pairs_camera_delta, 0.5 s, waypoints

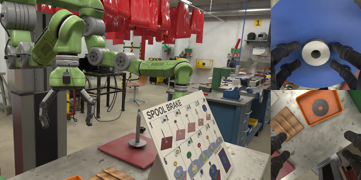R -186 85 611, -3 100 9, -96 0 -28, 96, tips 18 -56 146, 18 56 147, -18 56 147, -18 -56 146. L 200 152 1044, -5 98 18, -40 15 -91, 54, tips 18 35 147, 18 -35 147, -18 -35 146, -18 35 146. Base. Camera 1254, 5 -98 -18

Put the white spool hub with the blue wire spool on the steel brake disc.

R: position x=+0 y=+0 z=+0 rotation rx=+0.1 ry=+0.0 rz=+0.0 grip=+1 thumb thumb_x=+0 thumb_y=+0 thumb_z=+0 index index_x=+0 index_y=+0 index_z=+0 middle middle_x=+0 middle_y=+0 middle_z=-1 ring ring_x=+0 ring_y=+0 ring_z=+0 | L: position x=+0 y=+6 z=+1 rotation rx=+0.0 ry=+0.0 rz=-0.1 grip=-30 thumb thumb_x=+0 thumb_y=-17 thumb_z=+0 index index_x=+0 index_y=+16 index_z=+0 middle middle_x=+0 middle_y=+15 middle_z=+0 ring ring_x=+0 ring_y=-14 ring_z=+0 | base forward=+0 left=+0 turn_left=+0.0
